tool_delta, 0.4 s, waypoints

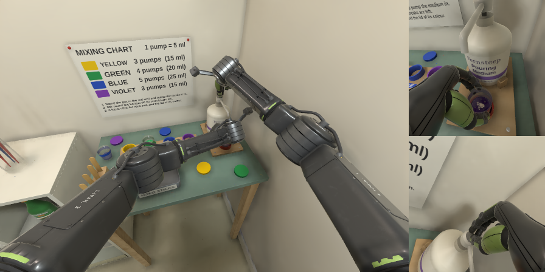R 68 357 650, 2 97 26, 14 -26 96, 0, tips 15 42 123, 23 56 126, 6 55 125, -10 41 66, -22 39 60. L 94 517 542, 33 89 33, 70 0 -71, 43, tips 16 -15 125, 24 -72 125, 6 -72 126, -10 -43 56, -22 -41 51. Base. Head 0 43. Camera 577, 0 68 73, 100 0 0

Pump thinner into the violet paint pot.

R499504495501499499506t501493502i500500500m500501500r500499501l500500499 L500499502500500499486t500488498i499507499m500505498r500500500l501500500 B500500500 E498499
